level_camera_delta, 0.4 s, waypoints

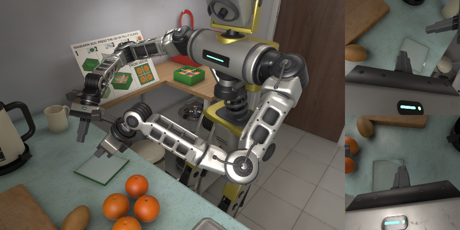R -321 534 725, -19 77 -61, -95 1 31, 0. L -223 503 611, -64 74 18, 25 -2 97, 0. Base. Camera 632, 0 51 86, 100 0 0

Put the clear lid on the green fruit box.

R488540509509517498501 L521530515502434493500 B500500500
